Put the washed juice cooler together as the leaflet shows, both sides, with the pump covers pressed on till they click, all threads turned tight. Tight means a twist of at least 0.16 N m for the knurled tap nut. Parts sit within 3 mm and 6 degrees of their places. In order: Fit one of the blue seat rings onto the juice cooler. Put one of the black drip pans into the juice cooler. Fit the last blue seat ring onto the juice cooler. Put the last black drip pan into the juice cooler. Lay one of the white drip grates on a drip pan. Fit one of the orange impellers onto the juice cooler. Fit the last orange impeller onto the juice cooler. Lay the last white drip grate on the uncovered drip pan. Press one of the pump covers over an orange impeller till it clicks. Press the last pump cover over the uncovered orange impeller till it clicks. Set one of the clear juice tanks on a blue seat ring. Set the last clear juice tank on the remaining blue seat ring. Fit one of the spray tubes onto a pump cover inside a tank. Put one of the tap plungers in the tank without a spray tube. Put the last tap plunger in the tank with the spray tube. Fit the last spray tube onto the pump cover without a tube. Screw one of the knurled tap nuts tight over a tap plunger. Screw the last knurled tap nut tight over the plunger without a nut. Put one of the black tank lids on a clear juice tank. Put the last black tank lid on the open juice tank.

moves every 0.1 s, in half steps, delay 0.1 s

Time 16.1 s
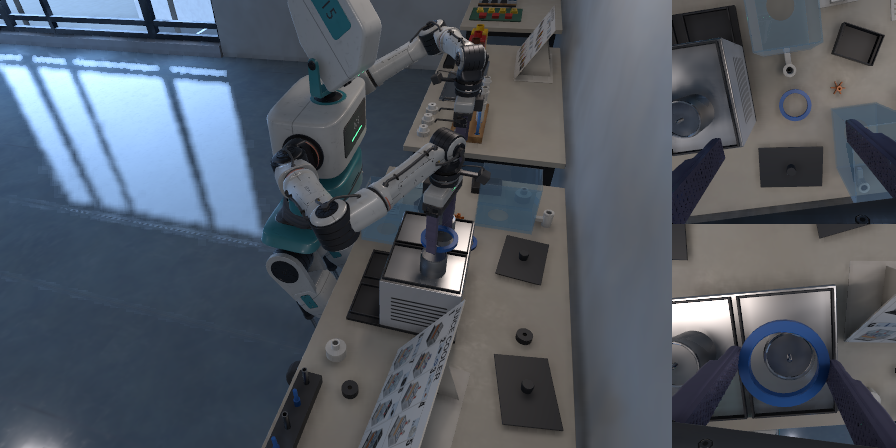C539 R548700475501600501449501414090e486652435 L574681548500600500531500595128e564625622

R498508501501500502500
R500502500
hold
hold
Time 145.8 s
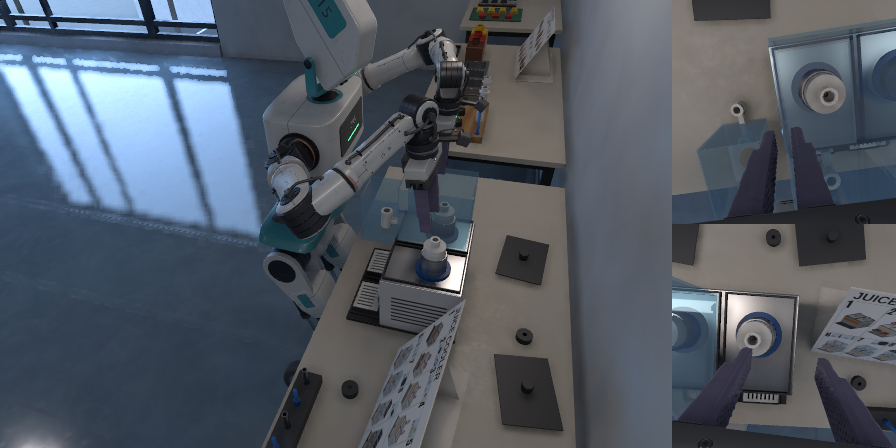C539 R541675465514599494463500407066e473640434 L557680527500600500468499405016e559624602

R509492597502466501500e535462524 L534492590e519502586
R511492603501462502500e549468528 L536514598e519516594
R511494603501462502500e557474535 L536524596e514524593
R511496603501462502500 L538528595e508526593
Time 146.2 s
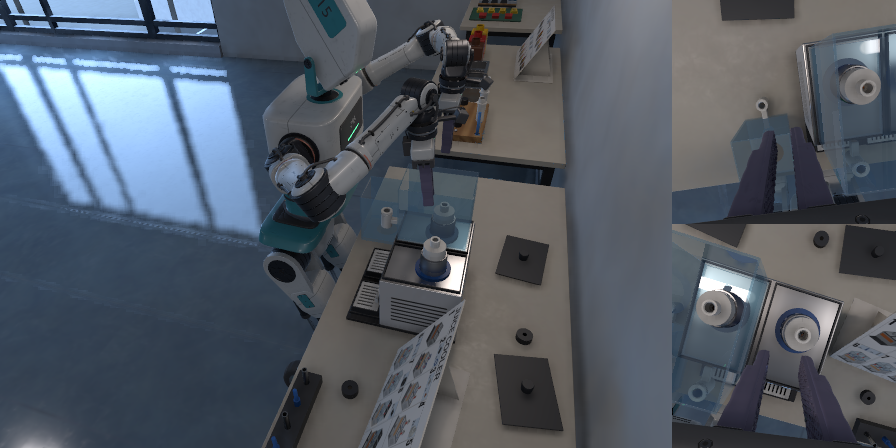C539 R542673485513599498487500401031e482634439 L564676544500600499468499405016e562624619

R511496605501462502500 L536530596e503528590
R513498604501464502500 L536530596e496530588
R513502602501464504500 L535530594e491530583
R512502600501462504500 L535528594e486532580
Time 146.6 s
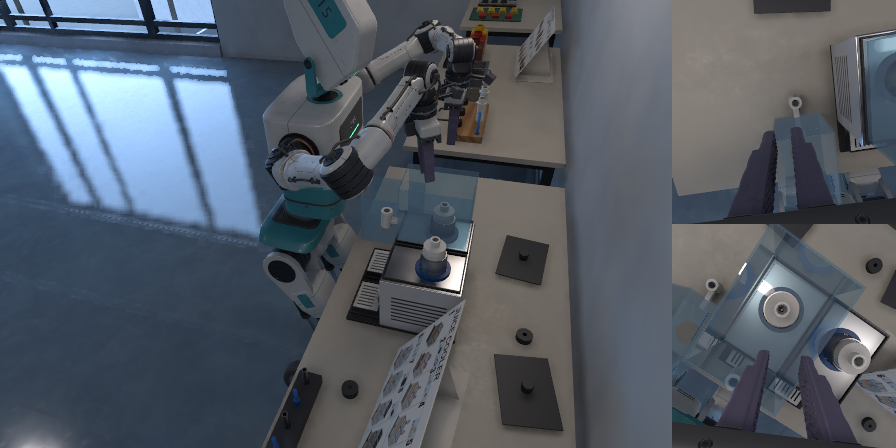C539 R545673509511599501516499401031e496628449 L572683566500600499468499405016e563630639

R511502603501462502500 L536528596e480532580
R511504603501464502500 L534530597e475534577
R512508600499464502500 L535528594e473534569
R510516599499462502500 L534528590e471532562
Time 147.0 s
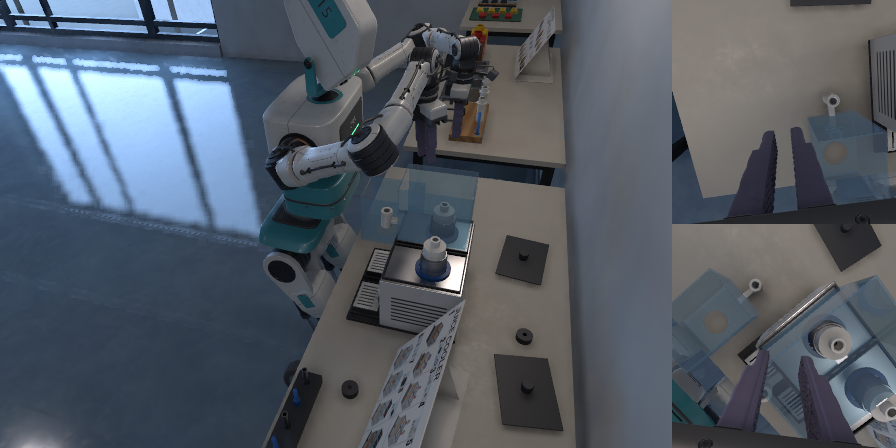C539 R547673531508600503543499410031e510625464 L580689587500600499468499405016e558638658

R506534583499462502500 L529524577e474526548
R497562552499462502500 L521516556e480516532
R495584528499464502500 L513510532
R499594521499464502500 L505504511
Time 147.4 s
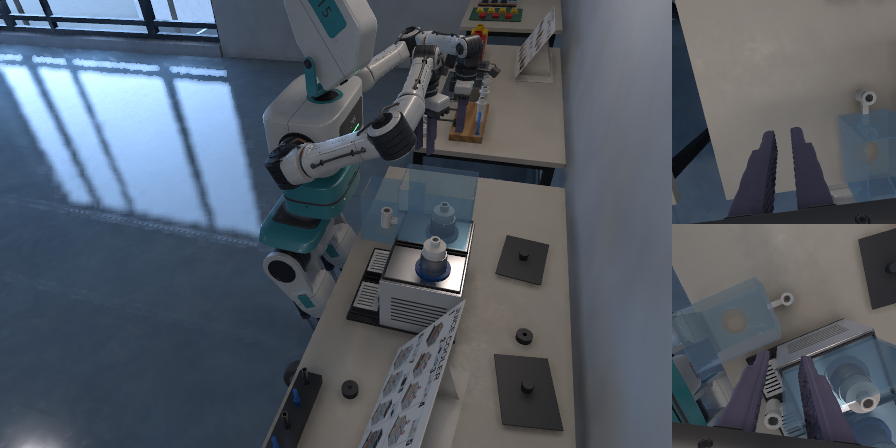C539 R548681549504600502568499426031e520628478 L586694604499600499468499405016e552644669

R505596526499462502500
R509596533499462502500
R510592537499464502500
R512588538499466502500
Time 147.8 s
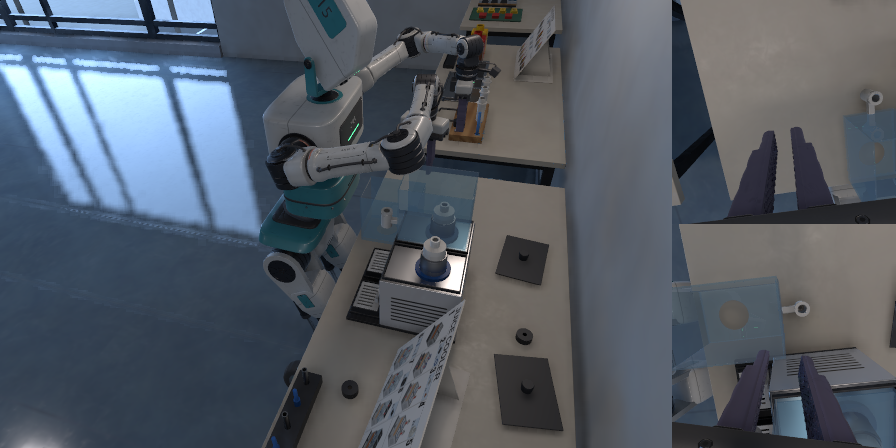C539 R549703555501600502586500449031e526640482 L587695605500600500468499405016e552644670

R511576532498472501500
R507558519498482499500
R502534508
R501514502502498499500
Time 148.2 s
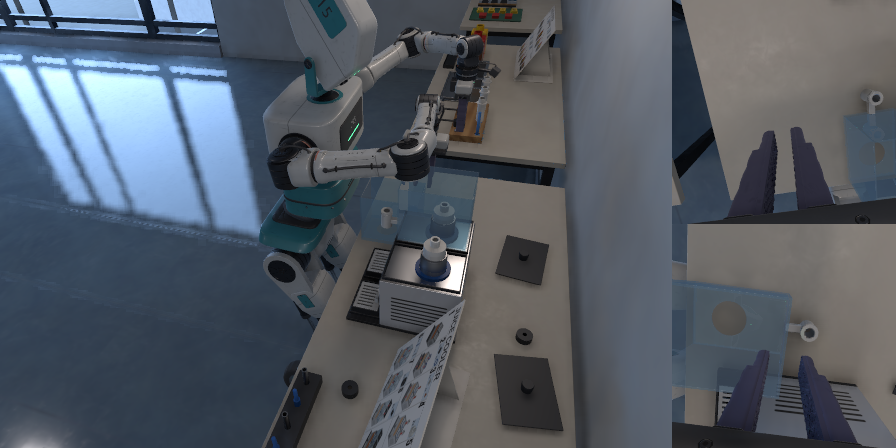C539 R551719562500600500595500468031e531650490 L587695605500600500468500405016e552644670

hold
hold
hold
R500516500
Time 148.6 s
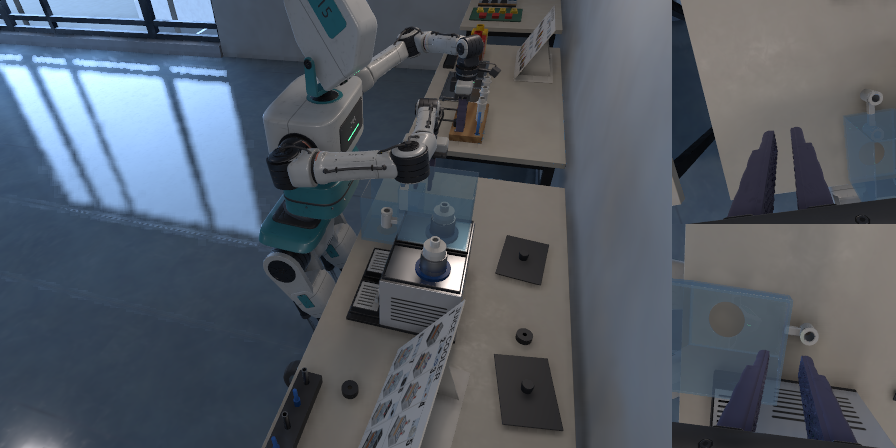C539 R551721562500600500595500469031e531651489 L586695605500600500468500405016e552644670

R499534498
R498556499
R500568500
R498560501
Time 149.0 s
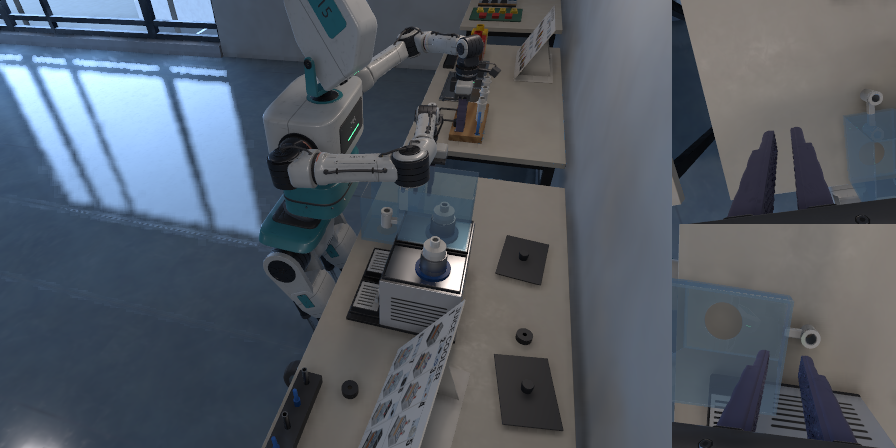C539 R551729562500600500595500469031e531655489 L586695605500600500468500405016e552644670

R500540500
R500520500
hold
hold
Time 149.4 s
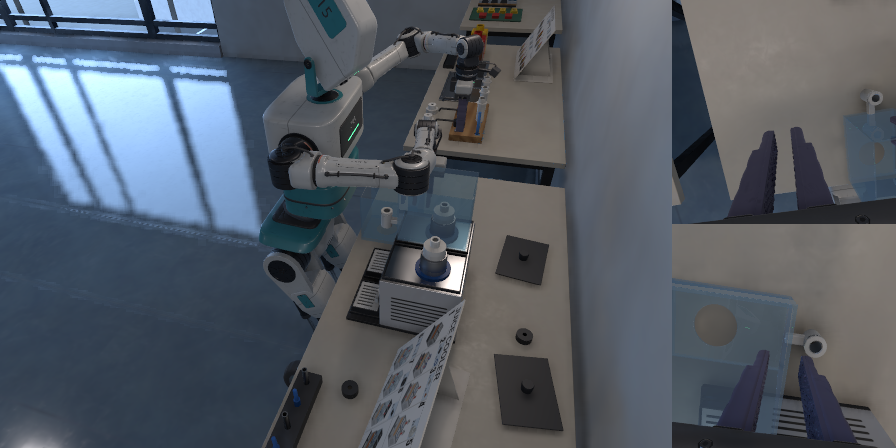C539 R551738562500600500595500469031e532660490 L586695605500600500468500405016e552644670

R500500500500500500468
hold
hold
hold
hold
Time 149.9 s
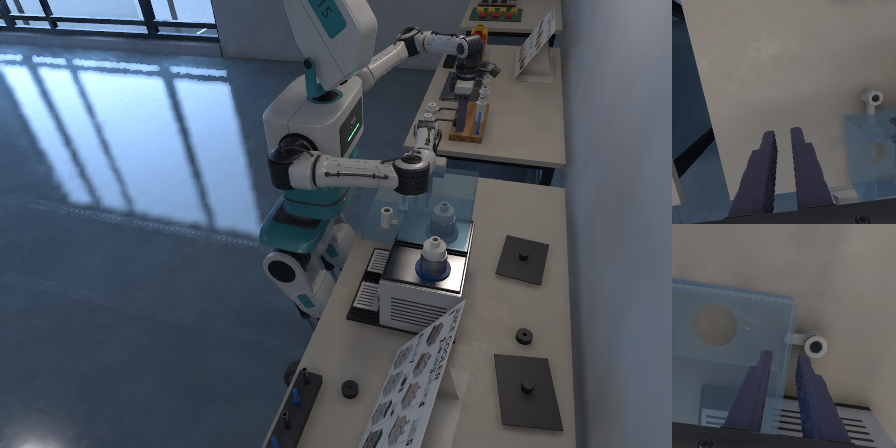C539 R551738562500600500595500469015e532660490 L586695605500600500468500405016e552644670

hold
hold
R500500500500500500500
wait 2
R504480499500502500500
R507458496
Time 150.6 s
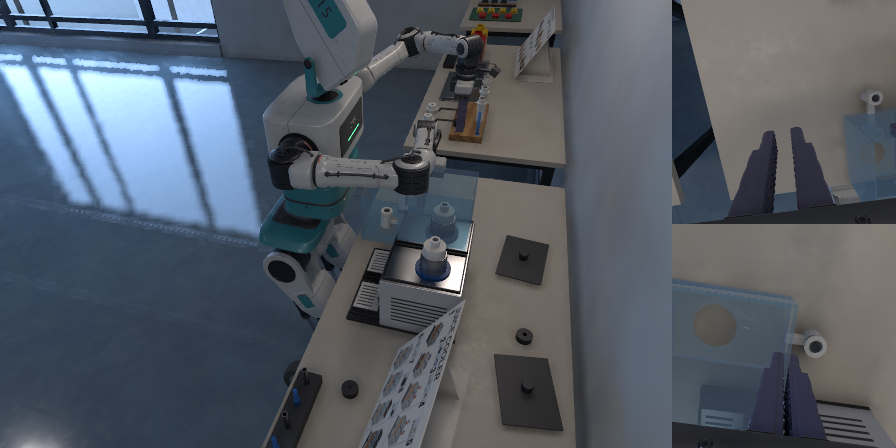C539 R551738562500600500595500469003e532660490 L586695605500600500468500405016e552644670

R519432493500506500500
R532412487502510499500e494450491
R541404483503512497500
R544404478505514495500
